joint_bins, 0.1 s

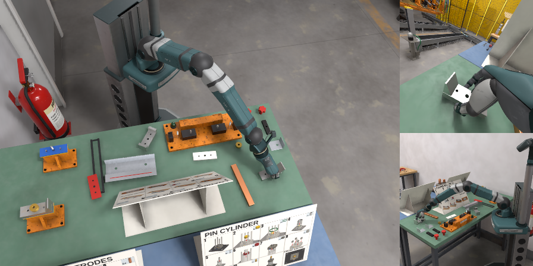R joints 7 60 64 14 32, 824 -66 20, 18 30 -94, 85 -53 0, 26, tips 15 18 124, 15 75 126, 6 44 74. Torso joints 612. Base. Camera 805 -751 1259, -25 45 -86, 81 59 7

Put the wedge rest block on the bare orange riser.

128 128 128 128 128 57 128 130 128 129 128 128 128 128 128 128 128 128 128
